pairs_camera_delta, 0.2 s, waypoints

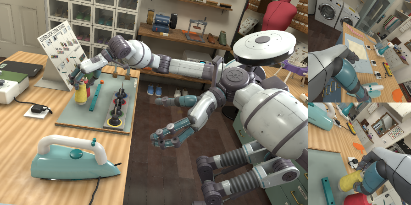R -340 -83 1050, -52 70 49, -66 4 -75, 37, tips 22 29 153, 33 86 154, 8 87 154. L 14 46 634, -96 16 25, 7 -69 72, 119, tips 21 14 152, 30 -130 154, 6 -130 154. Base. Camera 1523, 18 -84 -51

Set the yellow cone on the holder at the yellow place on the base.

R: position x=+31 y=-23 z=-32 rotation rx=+0.0 ry=+0.0 rz=+0.1 grip=-15 thumb thumb_x=+1 thumb_y=+12 thumb_z=-2 index index_x=+0 index_y=-4 index_z=-1 middle middle_x=+0 middle_y=-7 middle_z=-2 | L: position x=+1 y=+0 z=+0 | base forward=+0 left=+0 turn_left=+0.0
